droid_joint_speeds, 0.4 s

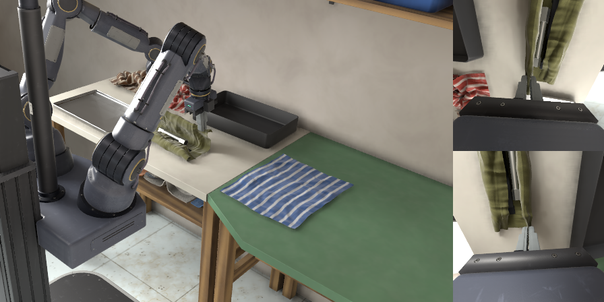R joints -15 34 4 95 -30 54 -55, 503 -107 91, 13 0 -99, 99 0 13, 2. L joints -13 35 9 94 -33 56 -51, 503 93 92, 13 0 -99, -99 0 -13, 7. Torso joints 417. Base. Camera -753 -1172 919, 70 53 -49, 63 -77 7

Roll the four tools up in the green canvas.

[-0.09, -0.21, -0.05, 0.42, -0.14, -0.27, 0.23, 0.96, -0.09, -0.20, -0.05, 0.41, -0.14, -0.28, 0.24, 0.94, 0.000, 0.000, 0.000, 0.000]
